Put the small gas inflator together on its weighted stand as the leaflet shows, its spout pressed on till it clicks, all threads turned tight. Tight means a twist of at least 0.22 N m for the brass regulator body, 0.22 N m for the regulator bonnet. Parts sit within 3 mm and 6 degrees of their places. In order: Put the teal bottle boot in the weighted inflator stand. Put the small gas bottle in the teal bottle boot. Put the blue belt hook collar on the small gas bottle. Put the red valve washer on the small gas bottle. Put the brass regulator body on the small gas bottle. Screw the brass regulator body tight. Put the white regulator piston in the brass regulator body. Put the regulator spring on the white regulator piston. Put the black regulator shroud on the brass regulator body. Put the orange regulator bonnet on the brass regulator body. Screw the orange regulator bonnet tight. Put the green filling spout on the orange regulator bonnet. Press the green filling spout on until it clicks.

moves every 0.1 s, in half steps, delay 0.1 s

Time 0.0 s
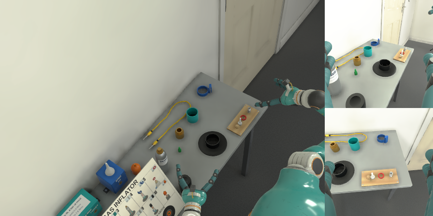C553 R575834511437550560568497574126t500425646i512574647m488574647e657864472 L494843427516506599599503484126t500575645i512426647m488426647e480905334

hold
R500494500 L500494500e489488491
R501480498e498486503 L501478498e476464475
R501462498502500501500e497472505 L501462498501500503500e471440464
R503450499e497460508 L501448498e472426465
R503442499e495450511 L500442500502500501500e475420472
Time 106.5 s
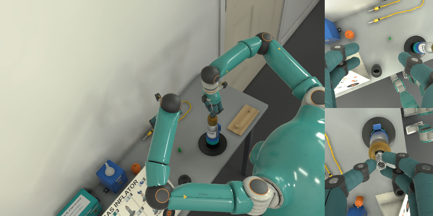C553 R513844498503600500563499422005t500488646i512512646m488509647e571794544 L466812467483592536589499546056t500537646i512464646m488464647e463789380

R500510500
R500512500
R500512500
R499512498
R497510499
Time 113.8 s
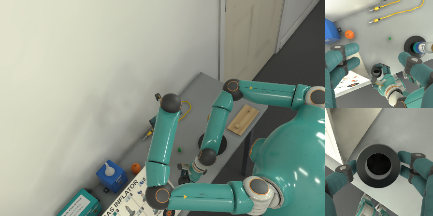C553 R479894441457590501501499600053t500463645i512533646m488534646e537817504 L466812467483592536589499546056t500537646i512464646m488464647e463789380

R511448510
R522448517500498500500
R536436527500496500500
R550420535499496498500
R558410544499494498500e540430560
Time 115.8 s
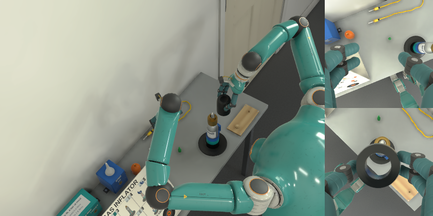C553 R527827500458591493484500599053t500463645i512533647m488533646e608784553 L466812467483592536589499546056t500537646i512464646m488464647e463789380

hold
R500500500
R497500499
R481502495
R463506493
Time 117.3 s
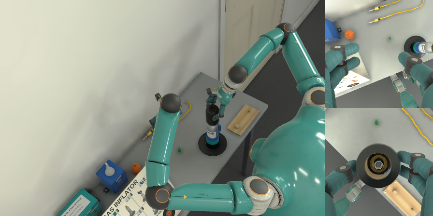C553 R514845498458590494484499599053t500463645i512533647m488533646e594792553 L466812467483592536589499546056t500537646i512464646m488464647e463789380

R500542500
R500536500
R500520500
R502508499
hold
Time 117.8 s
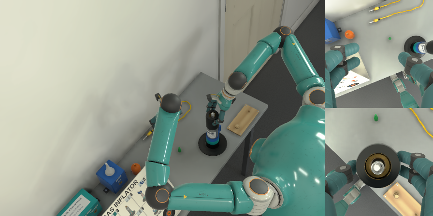C553 R514854498458590494484499599053t500463645i512533647m488533646e593797554 L466812467483592536589499546056t500537646i512464646m488464647e463789380

hold
hold
R498504501
R498508501
R500512500
R500512500
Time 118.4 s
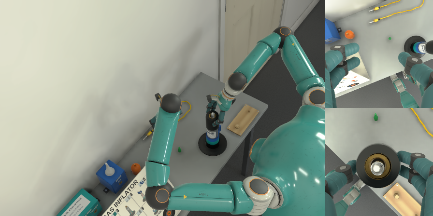C553 R514855498458590494484499599053t500463645i512533647m488533646e593798554 L466812467483592536589499546056t500537646i512464646m488464647e463789380

R500512500
R500510500
R502510499
R500512500
R500510500
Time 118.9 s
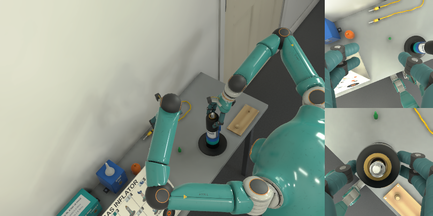C553 R514859498458590494484499599053t500463645i512533647m488533646e593799555 L466812467483592536589499546056t500537646i512464646m488464647e463789380

hold
R500500500
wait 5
Rt500506499i500496500m500496500
Rt500501500i500499500m500499500
R500500500500502500500t500499500i500501500m500501500
R501498502t500497500i500502500m500502500
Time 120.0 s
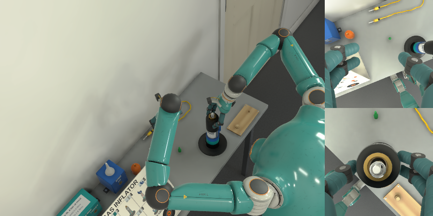C553 R514859498458590494484499599055t500462645i512534647m488534647e592800555 L466812467483592536589499546056t500537646i512464646m488464647e463789380

R508484502t500496500i500504500m500504500
R515468502500498500500t500494500i500508500m500507500
R521460503i500508500m500507500
R522460505500502500500
R525456510500506500500t500499500m500503500
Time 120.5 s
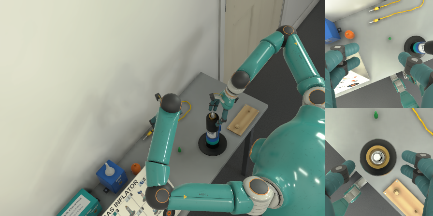C553 R518851499458590494485499599069t500456646i512542647m488542647e597796555 L466812467483592536589499546056t500537646i512464646m488464647e463789380

R533452515499510498500
R549438526500518496500
R561424538500526496500
R567412541500530496500e584450488
R564410538500530496500e575456484
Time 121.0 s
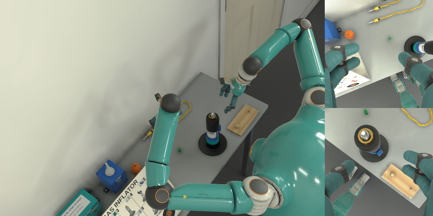C553 R530835506459591500500500600070t500455646i512543647m488543647e610789555 L466812467483592536589499546056t500537646i512464646m488464647e463789380

R549422531501526497500
R535444523501520497500
R517468513
hold
R500500500
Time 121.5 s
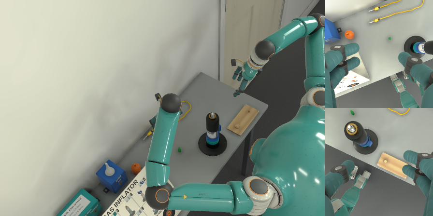C553 R540820512461592507517500598070t500455646i512543647m488543647e623781551 L466812467483592536589499546056t500537646i512464646m488464647e463790380

hold
hold
B503504503
B507511509
B511518515
B516525520
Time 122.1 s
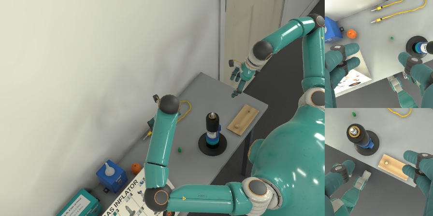C553 R534820510461592506515500599070t500455646i512543647m488543647e615781551 L461812462482592535588499548056t500537646i512464646m488464647e459790376

B519530524
B521533526
B521533527
B520532526
B518529524
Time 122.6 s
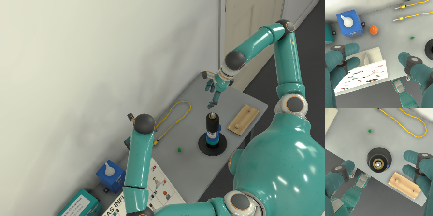C553 R509820498461592503506500600070t500455646i512543647m488543647e590781547 L440812444479592534583499555056t500537646i512464646m488464647e448790360

B516525520
B513520516
B508513510
B503505504
hold
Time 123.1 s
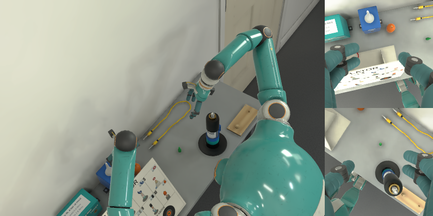C553 R492820488461592500500500600070t500455646i512543647m488543647e567781541 L426813430477592533580498560056t500537646i512464646m488464647e438790345

hold
hold
hold
hold
hold
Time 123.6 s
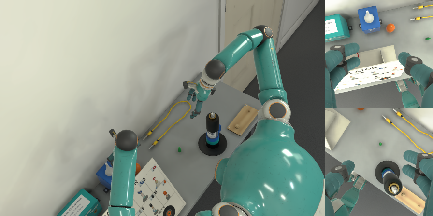C553 R492820488461592500500500600070t500455646i512543647m488543647e567781541 L427812431477592532580499560056t500537646i512464646m488464647e439790345

hold
L526500517509488490500t500508500i500491500m500491500
L553500535517474478500t500510500i500490500m500490500
L579500552521464468500
L595500563525458460500
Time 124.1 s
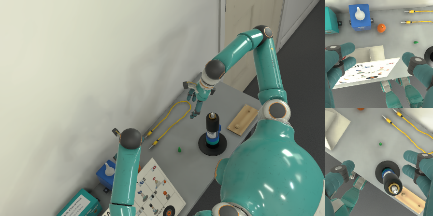C553 R492820488461592500500500600070t500455646i512543647m488543647e567781541 L437812438484591539568481571073t500546646i512456647m488456647e438790349

R500500500500502500500 L600502567526454453500
R500500500 L600506565525454449500e495502535
L597520564522454448500
L596538563521454444500
L587560555517454441500
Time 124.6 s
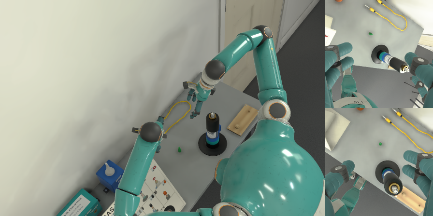C553 R493820488461592501501500600070t500455646i512543647m488543647e567781541 L462815454503584554522447582075t500547646i512455646m488455647e436791357

L574578550517456439500
R500500500498502501500 L566592547515458440500
L563602544510462440500
L561604540508464439500
R496504500 L561604540507466437500
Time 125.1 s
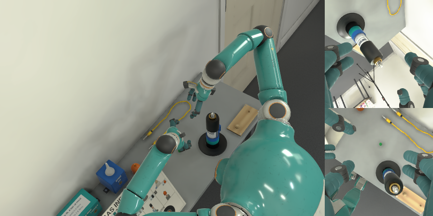C553 R493820489460592500502501600070t500455646i512543647m488543647e567781541 L484840469525568569453446570075t500547646i512455646m488454647e433813365

R473516496 L561604540505468438500
R443530493501500502500 L561606540502470436500
R418544490 L557602540501474437500e542648513
R403554489501504504500 L554596537499476440500e555640504
R394560489500506504500 L546580529499482449500e556616499
